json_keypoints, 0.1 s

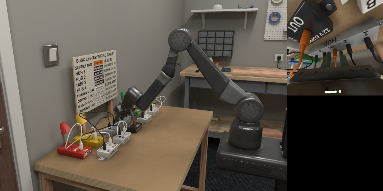R 726 -3 57, 57 -33 -75, 50 87 0, 27. Base. Camera 81 1183 567, 37 -89 -27, -92 -38 -1
{"arm": {"points": [658.0, 36.7, 147.0, 714.1, -23.7, 56.7, 737.9, 17.4, 56.5]}, "base": [0.0, 0.0, 0.000]}

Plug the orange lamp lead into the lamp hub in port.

{"arm": {"points": [642.9, 45.1, 168.2, 699.0, -15.4, 77.8, 722.8, 25.7, 77.6]}, "base": [0.1, -0.2, 0.000]}
